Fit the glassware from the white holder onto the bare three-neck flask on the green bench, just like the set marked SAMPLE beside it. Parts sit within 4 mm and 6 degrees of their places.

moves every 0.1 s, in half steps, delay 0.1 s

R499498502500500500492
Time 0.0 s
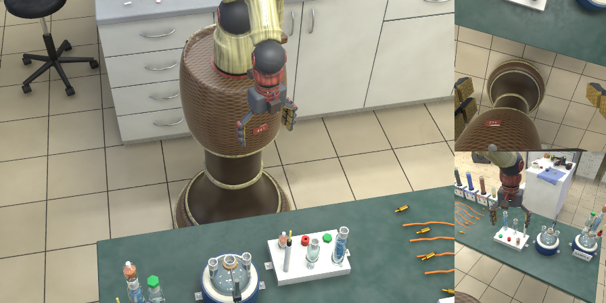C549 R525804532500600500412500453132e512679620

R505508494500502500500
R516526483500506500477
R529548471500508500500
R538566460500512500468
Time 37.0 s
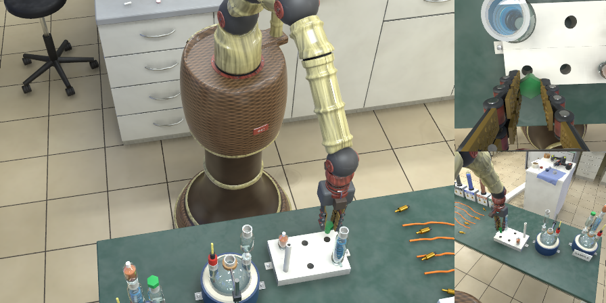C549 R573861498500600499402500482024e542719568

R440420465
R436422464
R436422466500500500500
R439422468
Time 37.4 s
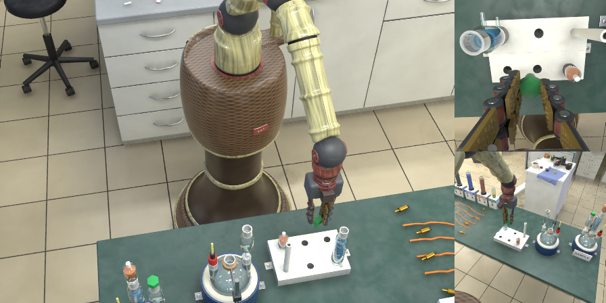C549 R561844491500600500402500482024e533711571

R439420468
R439420470
R441418469
R443418469
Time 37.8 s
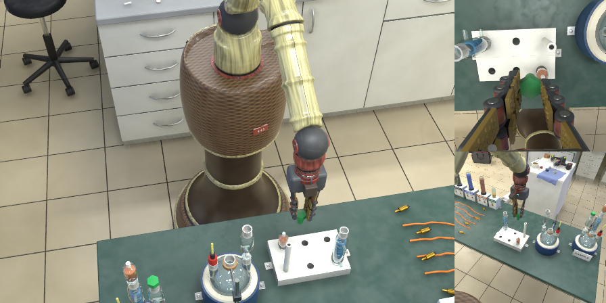C549 R547828484500600500402500482024e525705573

R444418470
R442420471
R437424468
R433430463
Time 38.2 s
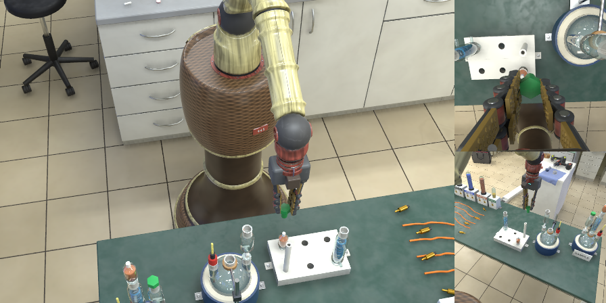C549 R535810477500600500402500482024e519702574

R431440462
R426462459
R426484459
R446510472
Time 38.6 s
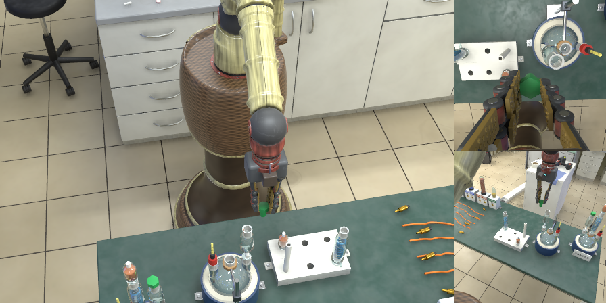C549 R519798468500600500402500482024e512703570

R471522486
R491518496
hold
hold
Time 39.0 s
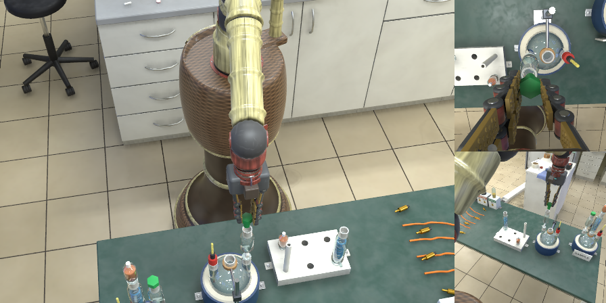C549 R511802463500600501402500482024e509707566

hold
hold
hold
R501496504
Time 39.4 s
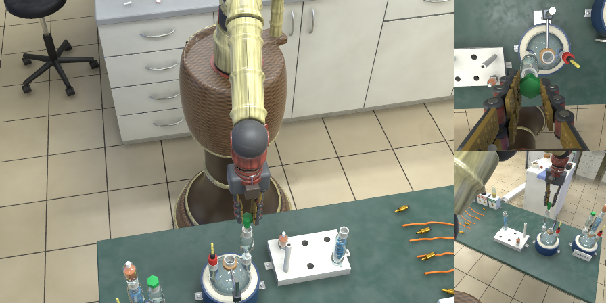C549 R511802463500600500402500482024e509707566

R504496505
hold
R502496506
hold
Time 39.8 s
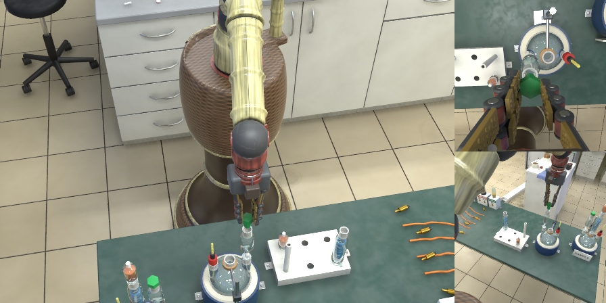C549 R511802463500600500402500482024e509707566

hold
R501508504
R501520504
R501528504
